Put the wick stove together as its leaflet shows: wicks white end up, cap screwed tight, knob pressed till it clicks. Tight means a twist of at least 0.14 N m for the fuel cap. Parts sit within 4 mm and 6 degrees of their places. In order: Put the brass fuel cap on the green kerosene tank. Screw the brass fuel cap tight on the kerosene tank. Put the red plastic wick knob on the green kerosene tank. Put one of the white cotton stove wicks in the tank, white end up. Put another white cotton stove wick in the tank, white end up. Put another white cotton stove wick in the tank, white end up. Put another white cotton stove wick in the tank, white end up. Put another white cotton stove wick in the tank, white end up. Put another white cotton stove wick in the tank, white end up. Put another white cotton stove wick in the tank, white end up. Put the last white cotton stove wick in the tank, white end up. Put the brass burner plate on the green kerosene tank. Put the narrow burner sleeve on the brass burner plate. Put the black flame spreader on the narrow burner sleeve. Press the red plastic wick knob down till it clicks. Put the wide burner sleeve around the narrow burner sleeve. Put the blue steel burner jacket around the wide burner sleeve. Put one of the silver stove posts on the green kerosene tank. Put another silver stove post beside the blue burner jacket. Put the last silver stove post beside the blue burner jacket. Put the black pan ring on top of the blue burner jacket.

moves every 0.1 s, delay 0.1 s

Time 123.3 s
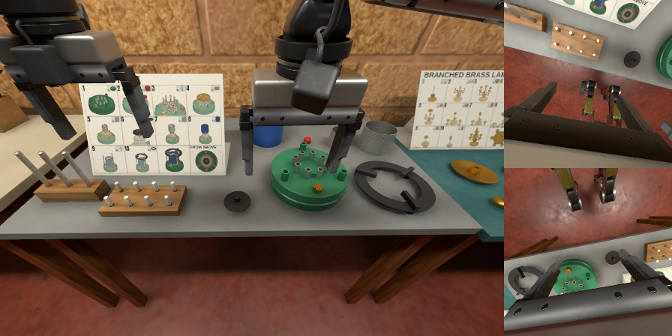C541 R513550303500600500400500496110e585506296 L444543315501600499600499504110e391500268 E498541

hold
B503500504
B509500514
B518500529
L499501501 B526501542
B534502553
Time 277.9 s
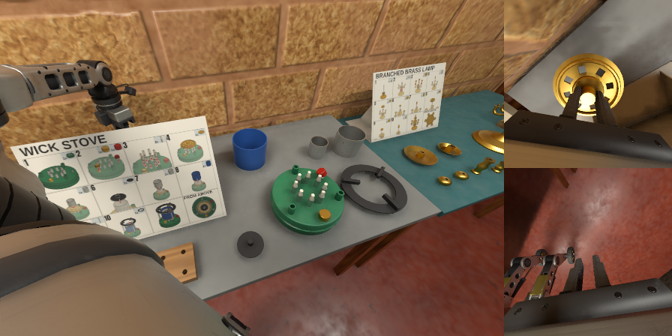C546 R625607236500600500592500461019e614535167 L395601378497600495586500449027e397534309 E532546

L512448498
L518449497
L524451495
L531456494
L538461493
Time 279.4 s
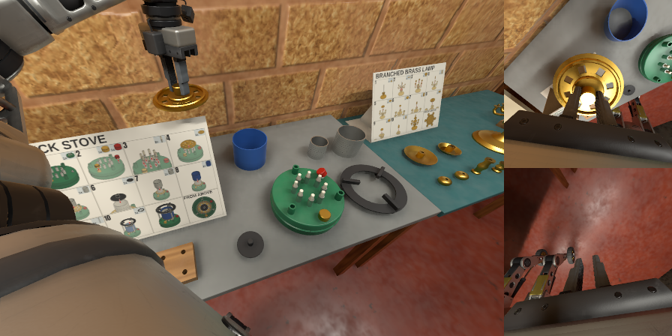C546 R625607236500600500592500461019e614535167 L461556362497600495585500448027e410519320 E532546

L552505483
L552508483
L551511483
L550513482e531493513
L549516483e534493512
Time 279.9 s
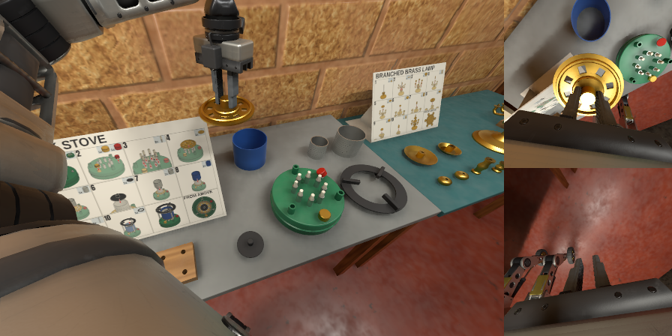C546 R625607236500600500592500461019e613535167 L487560354497600494585500448027e422517327 E532546

L548518484e535497511
L547521484500501500500e537500510
L547523485
L546526487
L545528487
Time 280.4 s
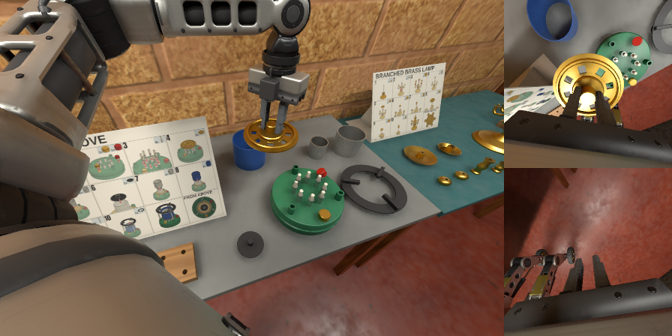C546 R625607236500600500592500461019e614535167 L514572345496600494585500447027e443516333 E532546

L543530488501500499500
L541532489e538511500
L538536490
L534537492
L523533494
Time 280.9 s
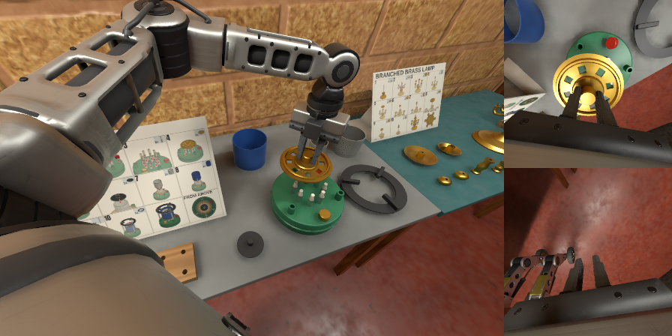C546 R625607236500600500592500461019e613535167 L536591338497600494585500447027e466523334 E532546

L512525497
L505514500
L502506501
hold
L500499500500501500500
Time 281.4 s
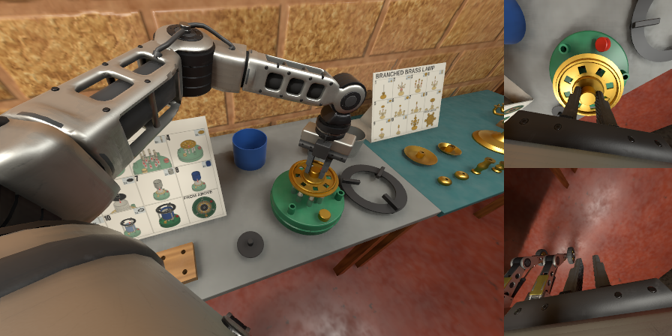C546 R625607236500600500592500461019e613535167 L542601337497600495585500447027e473530333 E532546

hold
hold
hold
L499504499
L499508499
L500509499
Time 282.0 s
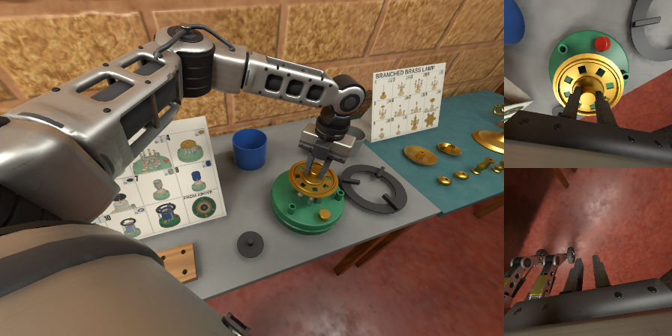C546 R625607236500600500592500461019e614535167 L542602337497600495585500447027e473530333 E532546

L500508500
L500508500
L500507500
L500508500500501500500e504500499
L500509500e502501500
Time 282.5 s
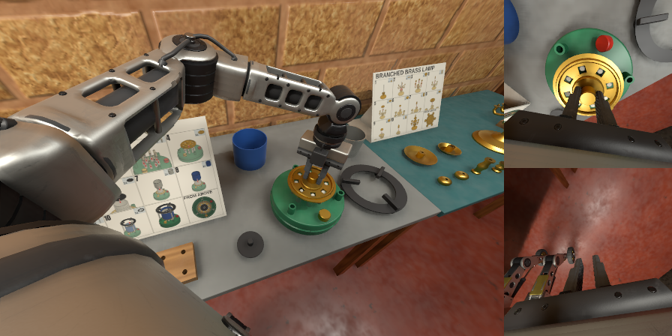C546 R625607236500600500592500461019e614535167 L542607337497600495584500446027e474532333 E532546

L500507500
L500506500
L500506500
L500504500
hold
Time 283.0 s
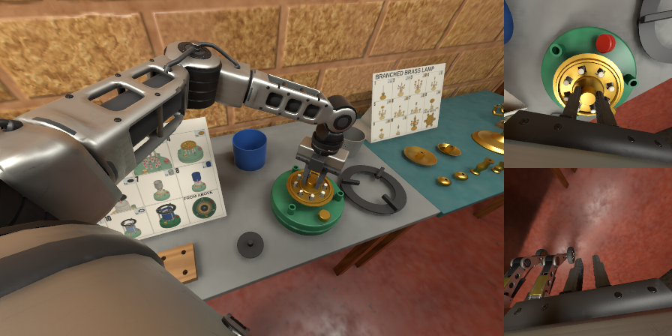C546 R625608236500600500592500461019e614535167 L542612337497600495584500446027e475535333 E532546

hold
L500501499500500500513
hold
hold
hold
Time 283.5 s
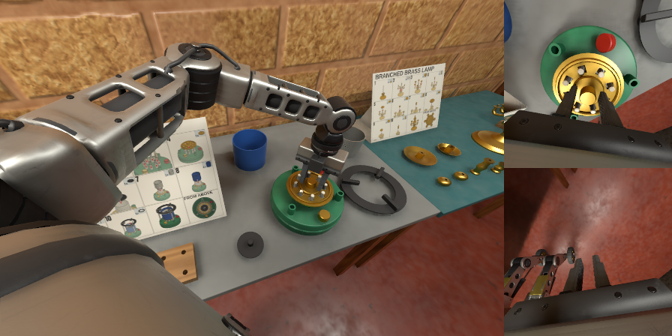C546 R625608236500600500592500461019e614535167 L542612336497600494584500446040e475535333 E532546

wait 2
R499490504500499500500 L500489500
R497478509500497500500 L498478501
R494470515500494500500 L492475503501498500500
R492466520500492500500 L484478506501495500500
R492465521500491500500 L472484511502492499500
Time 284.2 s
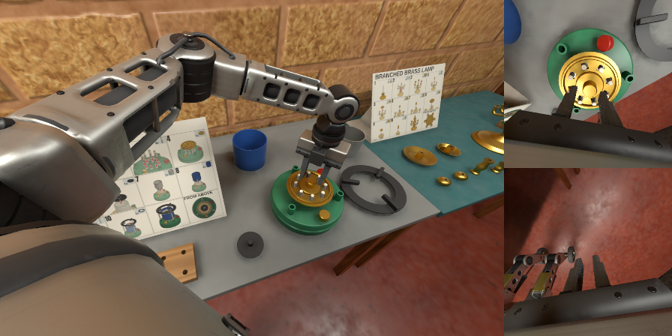C546 R623600240500600500594500466019e615534169 L540605337497600495585500447040e472532333 E532546

R492467519500492500500 L463490514502489498500e459488505
R493473515500495500500 L460494514502488499500
R496481511500497500500 L462495513502489499500
R498491506 L469495511502493500500
L478497508501497500500
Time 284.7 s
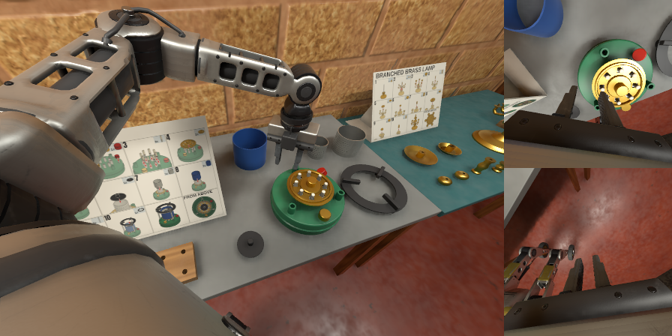C546 R619582249500600500597500478019e618531177 L520597344500600500594499466040e449525335 E532546

L489499503
hold
hold
hold
hold
hold
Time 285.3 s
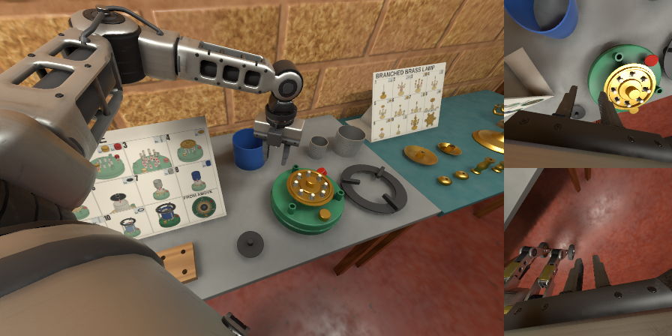C546 R619582250500600500597500477019e618531177 L515597346500600500594500467040e446525335 E532546

R501500501
hold
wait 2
B497500497
B489500488
L500499500 B478500475
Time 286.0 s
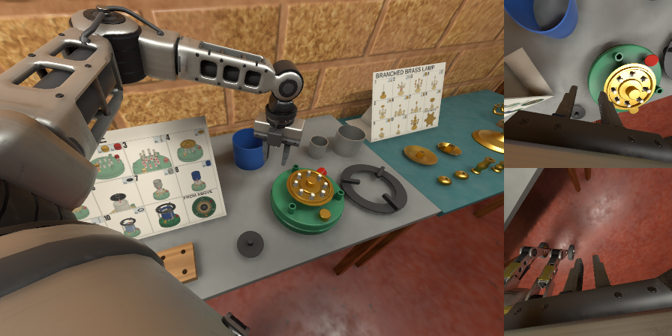C546 R619582250500600500597500477019e617531175 L515597346500600500594500467040e446525334 E532546

R500499497 B467501462
B458502450
L500499499 B450503441
R499499499 L501500499 B443503434
R499499498500501500500 B439504430
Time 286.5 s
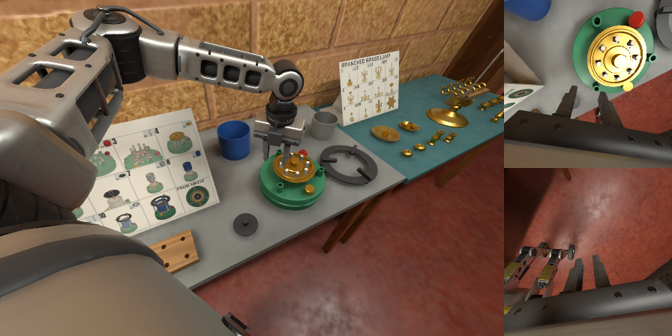C546 R620582249500600500597500477019e615531171 L516597346500600500594500467040e448525333 E532546

L500499499 B437504427
B437505427
B440504429
B445504435
B451503442
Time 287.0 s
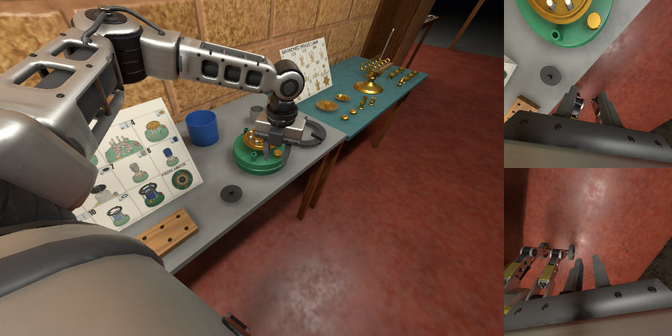C546 R620582249500600500597500476019e618531177 L516597346500600500594500467040e447525335 E532546

B459502451
R500500502 L499501501 B468501462
B479501475
B490500488
R500501503499499500500 L499501502 B501500498
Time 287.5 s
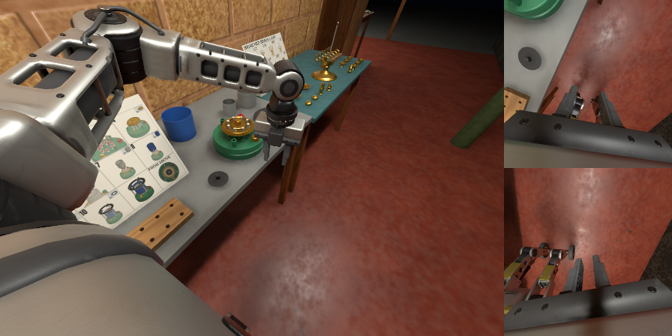C546 R620582250500600500597500477019e618531178 L516597346500600500594500467040e446525335 E532546

B510500502
B517500502
B524500503
B532500504
B539500504
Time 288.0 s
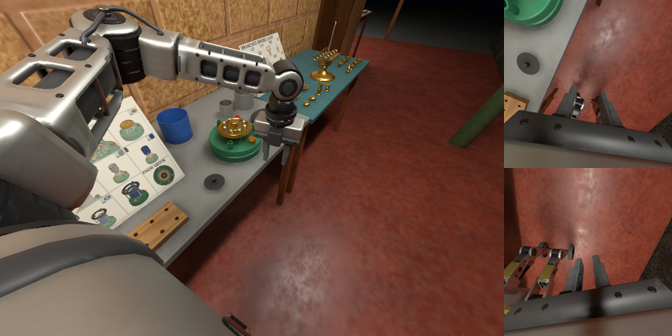C546 R620582250500600500597500477019e620531180 L515597346500600500594500467040e447525337 E532546

B545500504
B551500505
B557500506
B561500507
B564500507
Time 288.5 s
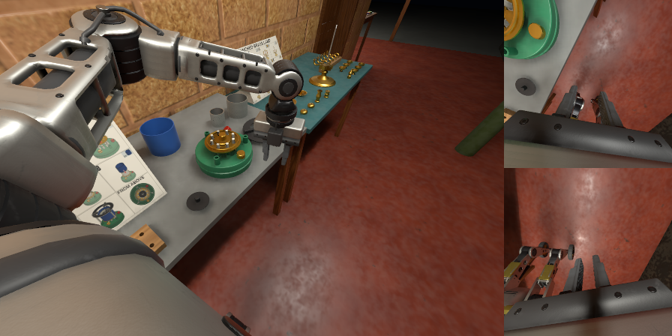C546 R620582250500600500597500477019e620531181 L515597346500600500594500467040e448525338 E532546

B567501507
B568501507
B569501508
B569500508
B568500507
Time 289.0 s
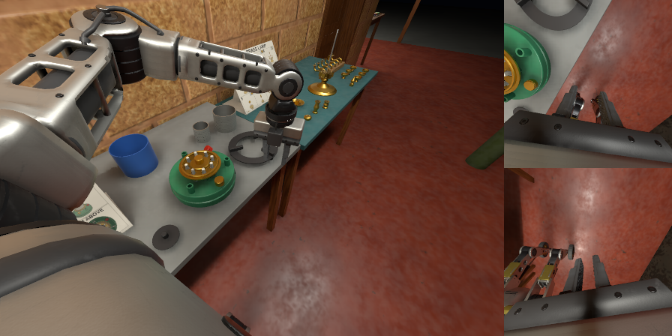C546 R619582250500600499597500477019e618531178 L515597346500600500594500467040e446525335 E532546

B566500507
B564501507
B560501507
B555500506
B549500505
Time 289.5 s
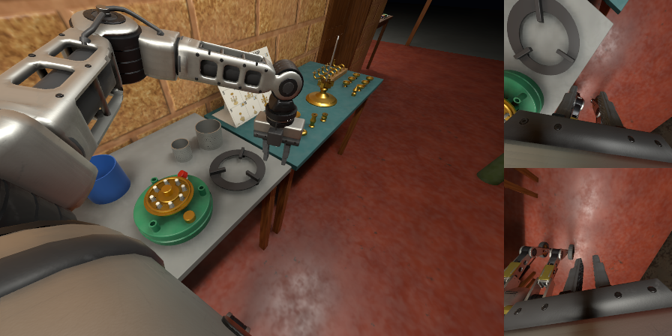C546 R619582250500600499597500477019e618531178 L515597346500600500594500467040e446525335 E532546

B543500505
B537500504
B531500503
B523500502
B515500502
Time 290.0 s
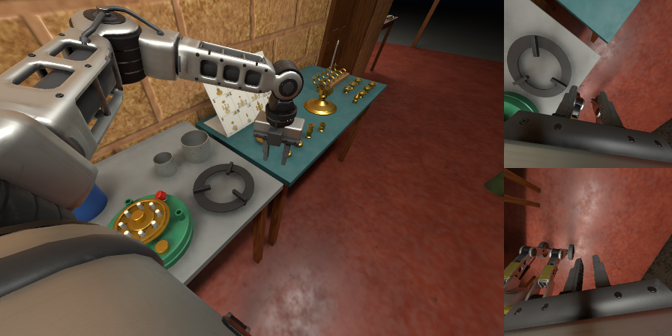C546 R619582250500600499597500477019e619531179 L515597346500600500594500467040e446525335 E532546

B507500501
B502500503
B500500508
B501500514
B502500521
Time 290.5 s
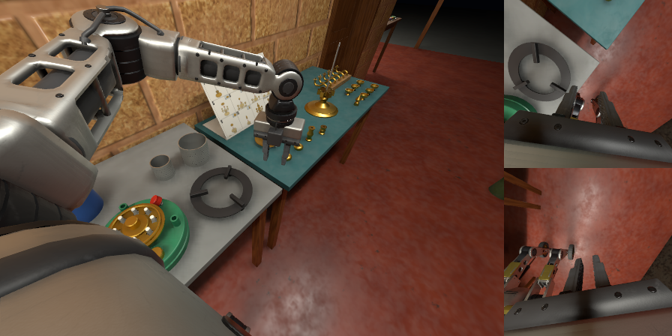C546 R619582250500600500597500477019e619531179 L515597346500600500594500467040e445525335 E532546

L499500500 B503500529
L499500500 B503500535
B503500541
R500500501 B504500547
B505501553
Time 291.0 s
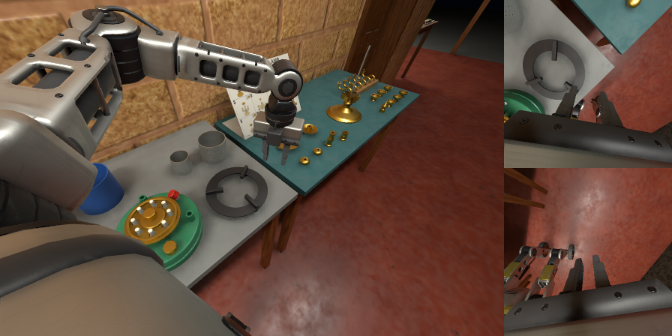C546 R619582250500600500597500477019e619531181 L515597346500600500594500467040e444525334 E532546

B505501558
L499500500500499500500 B505500563
B505500567
R500500500 L500500500 B505500571
B506500574
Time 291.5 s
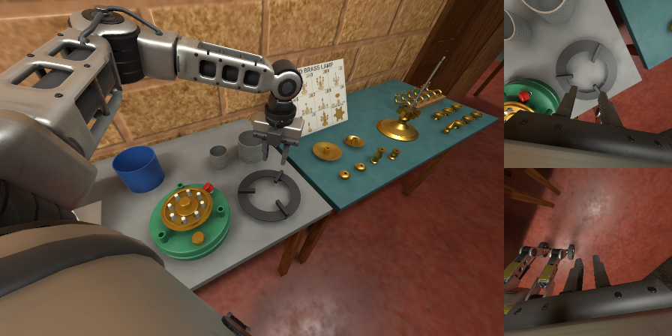C546 R619582250500600499597500477019e618531178 L515597346500600500595500468040e445525335 E532546

B506501577
B507501579
L499500500 B507500581
B506500582
R500500500 B506501582
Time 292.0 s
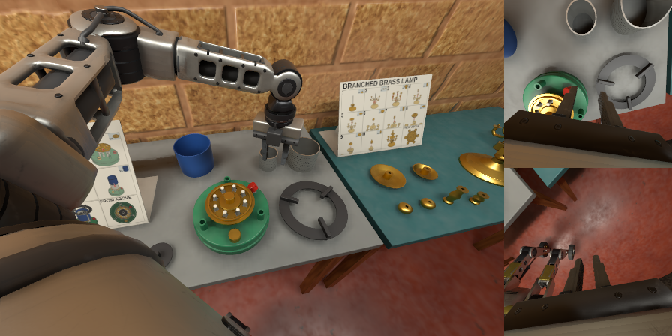C546 R619582250500600499597500477019e620530182 L515597346500600500595500468040e442525333 E532546

B507501582
B507500582
B506500580
B506501578
B506501576
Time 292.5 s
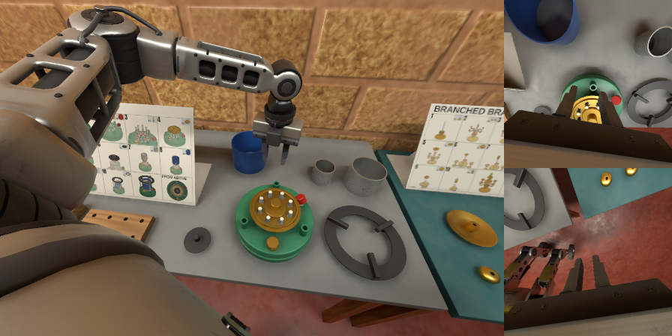C546 R619582250500600499597500477019e618530178 L515597346500600500595500468040e445525335 E532546

B506500573
B506500569
B505500565
B505500560
L500500500 B504500556
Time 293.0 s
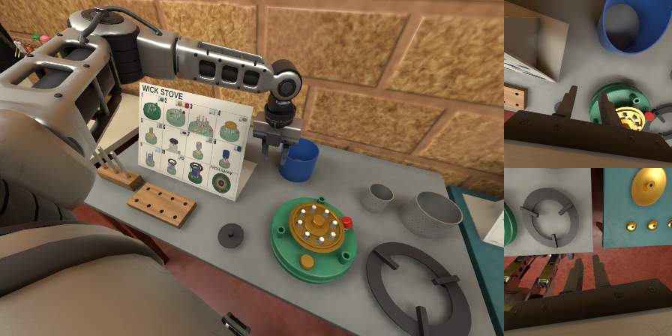C546 R619582250500600499597500477019e619530178 L515597346500600500595500468040e445525335 E532546

R500500499 B504501550
B504501544
B503500538
L501500500 B502500532
B502500526
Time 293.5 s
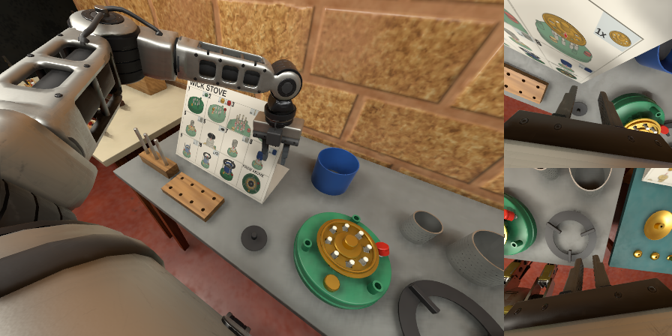C546 R619582250500600499597500477019e619530179 L515597346500600500595500468040e444525334 E532546

R500500499 B502500519
B501500512
R501500499 L501500499
hold
hold
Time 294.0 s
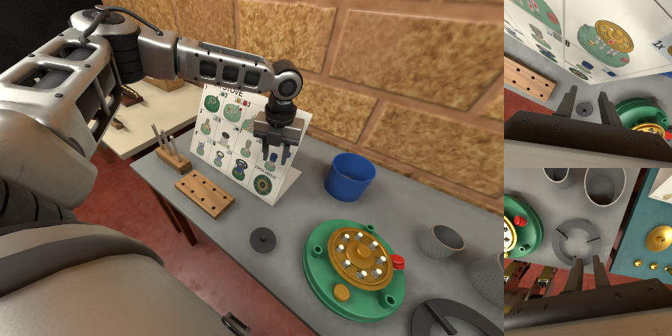C546 R620582250500600499597500477019e618531178 L515597346500600500595500468040e446525335 E532546

hold
hold
E494502
E472506
E440512
E407519
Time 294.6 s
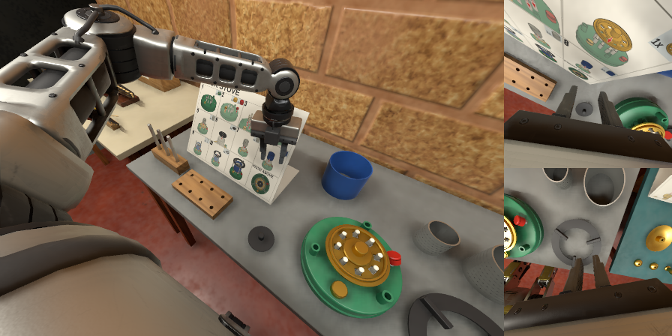C547 R618582258500600500599500484019e622530186 L508597347500600500596500474040e439525331 E528547

E384523
E377525
E387523
E413518
E448510
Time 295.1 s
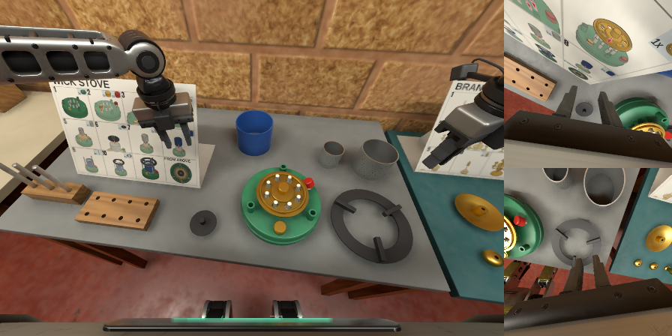C554 R586580316500600500593500538019e627528257 L446594335500600500596500528040e395523286 E497553

hold
hold
hold
hold
hold
hold
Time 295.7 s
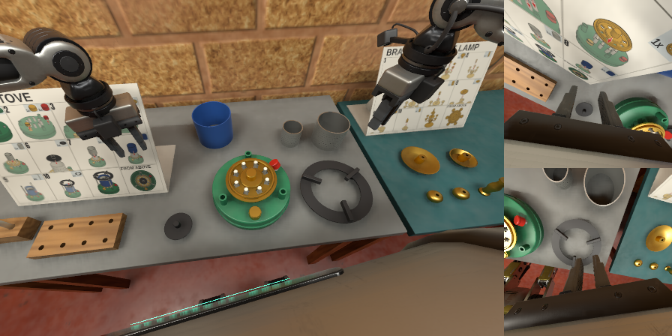C556 R569579331500600500584500554019e620527280 L428594324500600500589500545040e387522267 E486555

R493498508500500500540
R486498517500500500540
R479508524500500500540
R475520528500500500533
R474526530
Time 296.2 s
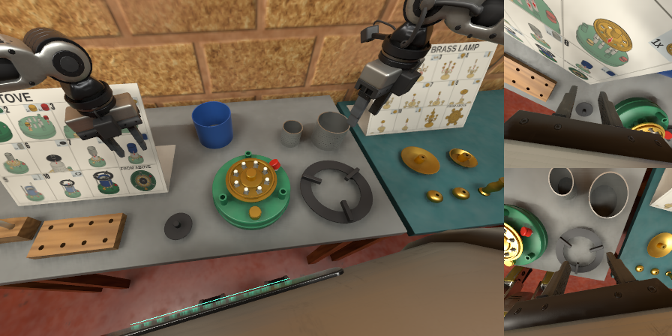C556 R562581339500600499584500554081e616526288 L428594324500600500589500545040e387522267 E486555

R474527530
R474526530
R474526530
R473526530e468505526
R473526530
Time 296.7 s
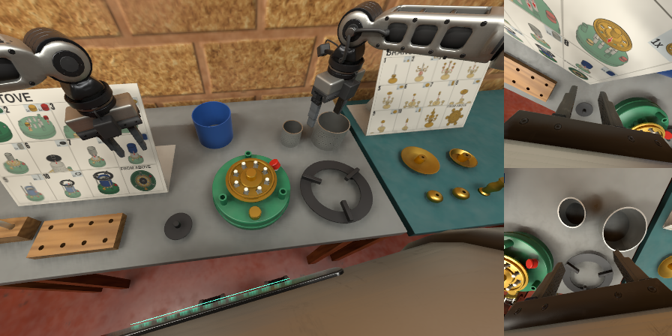C556 R548596356500600499584501554090e600529305 L428594324500600500589500545040e387522267 E486555

R474526529
R475525527501500500500
R482522520
R489517512
R495510506
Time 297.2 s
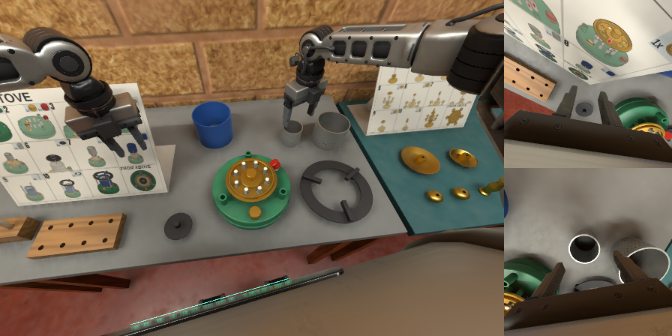C556 R535610369500600499584500554090e580535317 L428594324500600500589500545040e387522267 E486555

R498504503
hold
hold
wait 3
R497503499
R495508498
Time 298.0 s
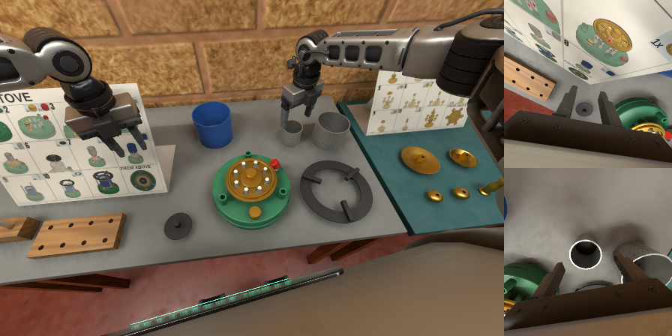C556 R534611370500600499584500554090e579536317 L428594324500600500589500545040e387522267 E486555

R497513499
R499517500
R500519500
R501517500501500500500
R501512500
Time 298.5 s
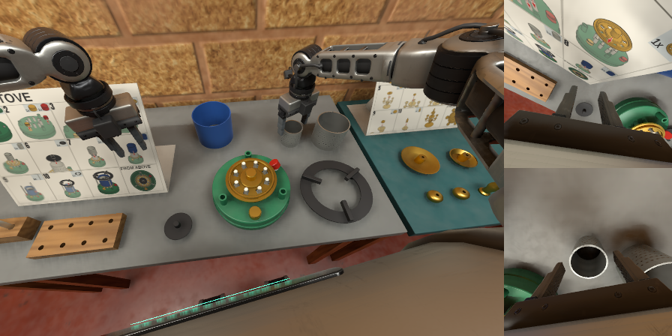C556 R533619369500600499584500554090e577540317 L428594324500600500589500545040e387522267 E486555

R500506500
hold
hold
R500500500500500500468
hold
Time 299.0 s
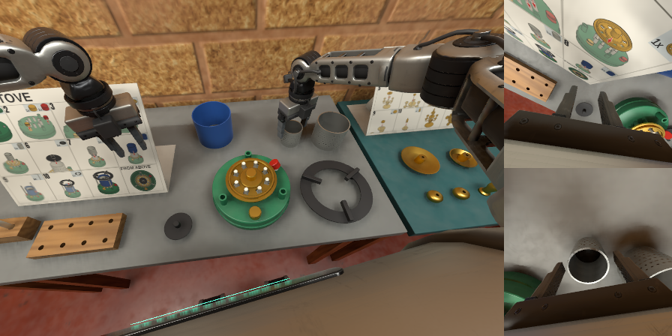C556 R533622369500600500584500554076e576541317 L428594324500600500589500545040e387522267 E486555

hold
hold
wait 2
R498487497
R495473492
R490466482
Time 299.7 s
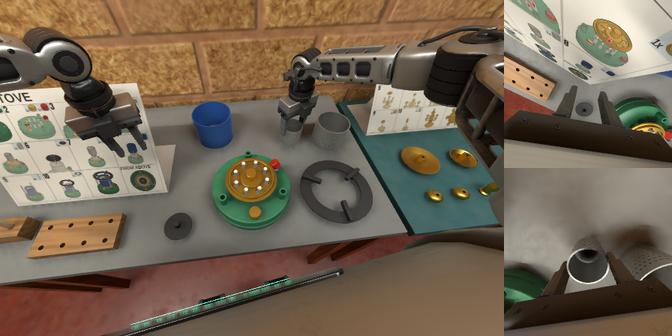C556 R532616368500600500584500554067e579538317 L428594324500600500589500545040e387522267 E486555

R485467472
R481469467
R479471465499500500500
R478473464
R476475464e497485501
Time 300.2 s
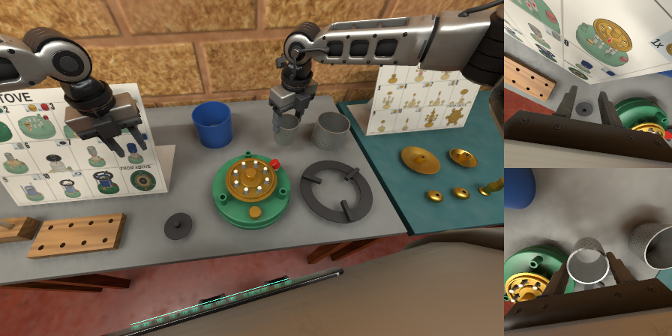C556 R522599350500600501584499554067e584530315 L428594324500600500589500545040e387522267 E486555

R474477464e494484502
R474478464
R473480463
R474483462
R475487460
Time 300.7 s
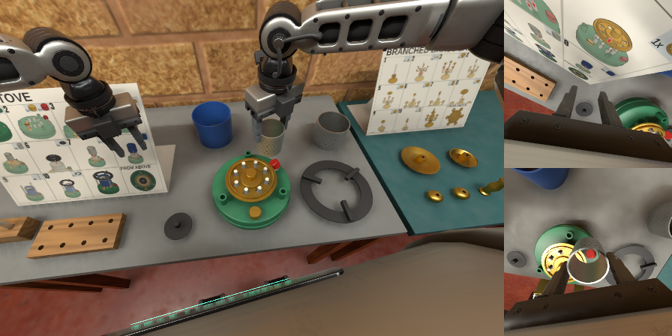C556 R509588332500600501584499554067e580524317 L428594324500600500589500545040e387522267 E486555

R477491461
R482498469
R488504479
R494505489
hold
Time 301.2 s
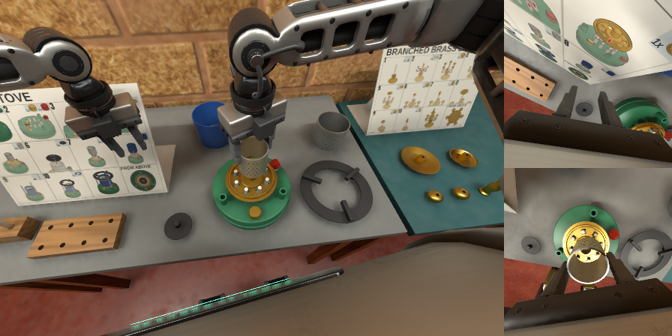C556 R499587315500600500584500554067e571522319 L428594324500600500589500545040e387522267 E486555

R500500499
R500500500
hold
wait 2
R499504500
R497509499
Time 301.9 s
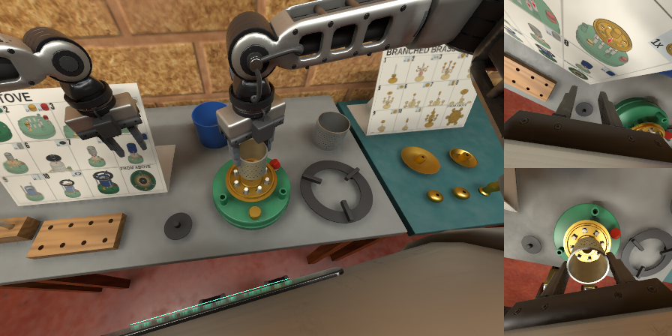C556 R499587315500600500584500554067e570522319 L428594324500600500589500545040e387522267 E486555

R498513499
R500514500
R500514500
R500513500
R500511500
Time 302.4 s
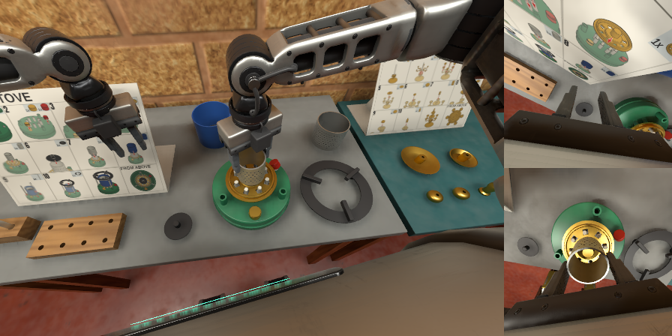C556 R498594315500600500584500554067e569526320 L428594324500600500589500545040e387522267 E486555

R500509500
R500506500
R500504500
R500502500
R500501500
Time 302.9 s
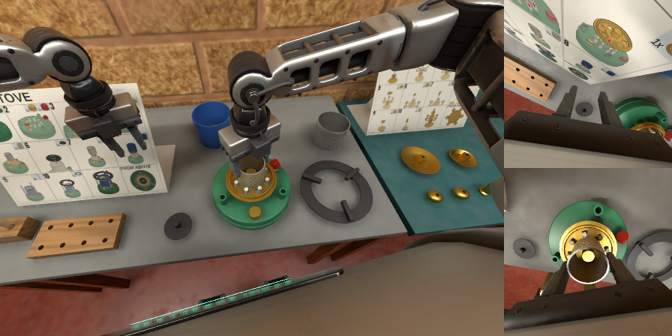C556 R499598315500600500584500554067e569528320 L428594324500600500589500545040e387522267 E486555

hold
hold
R500501500500500500515
hold
hold
hold
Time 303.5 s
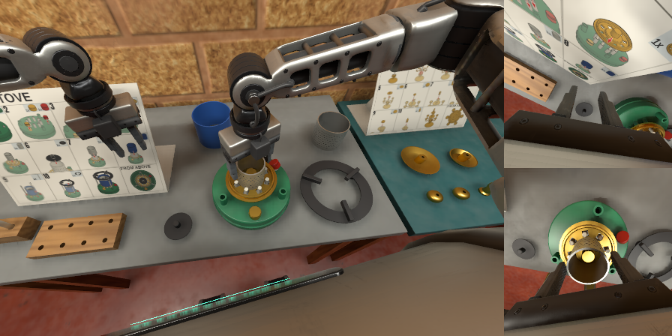C556 R499598315500600500584500554082e569528320 L428594324500600500589500545040e387522267 E486555

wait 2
R500487500 L506498493500500500494
R502474501 L512499484
R514472506500503500500e518482494 L517509477
R528477512500507500500 L521522473
R540487515499512500500 L523527470e500507501
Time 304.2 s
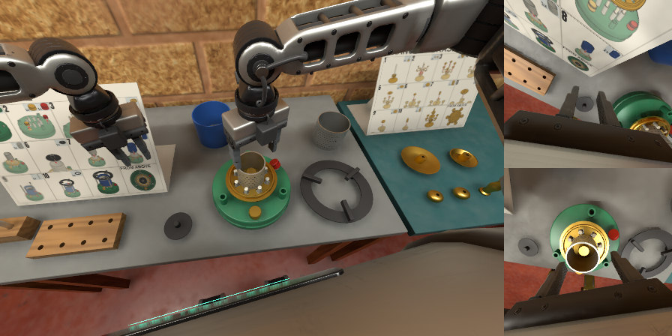C556 R503588317500600501586500551082e573522319 L434596316500600500589500545034e386522265 E486555

R546498516499516500500 L522525469
R547508515500518500500 L522524468
R544515512500518499500 L521524467
R542521511500518499500 L520524467
R541525512500518500500 L519523469
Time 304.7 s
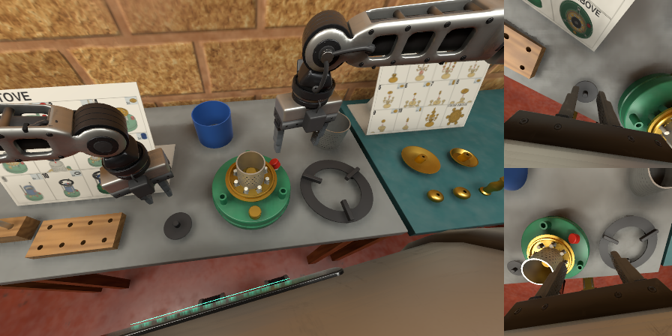C556 R529592325500600500598500518082e598525306 L447611297500600500589500545034e387529267 E486555

R539529514500517500500e523510481 L513521478
R536532515500515500500e517509485 L507517488
R528529512500510499500 L503510494
R520523508501504499500 L501504498
R510512505501501500500
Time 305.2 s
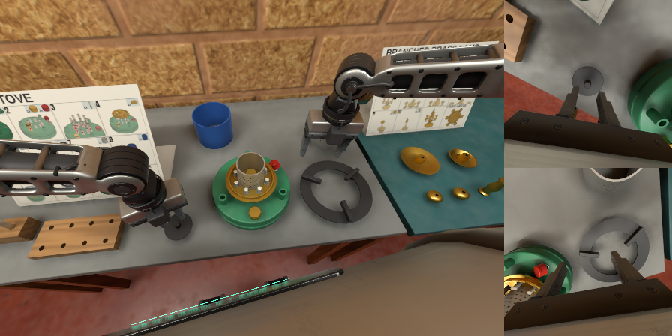C556 R547608332500600500600500496082e607532299 L451620290500600500589500545034e389535269 E486555

hold
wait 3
R500500500 L500500500
L500501500
L499507500
L498513501500501500500
